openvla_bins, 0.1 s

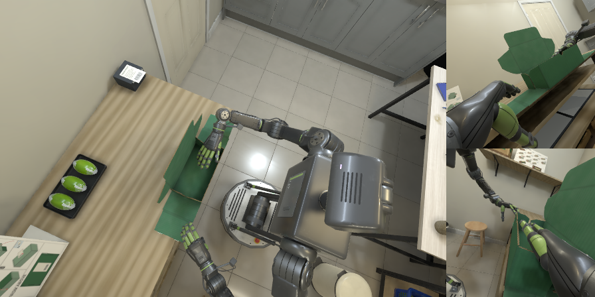R -38 50 1044, 1 78 62, -50 54 -68, 30, tips 57 104 74, 27 143 97, 4 153 102, -18 144 98, -40 123 85. L -123 380 936, -32 -37 87, 43 76 49, 96, tips 15 12 123, 21 -104 125, 3 -106 125, -13 -107 121, -28 -104 102. Base. Camera 1885, 9 -32 -94

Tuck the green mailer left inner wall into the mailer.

128 128 128 128 128 128 78 128 128 128 128 128 128 128 128 128 128 128 128 128 128 128 133 138 136 140 117 137 255 128 128 128 128 128 128 128 128 128 128 128 128 128 128 128 128 128 128
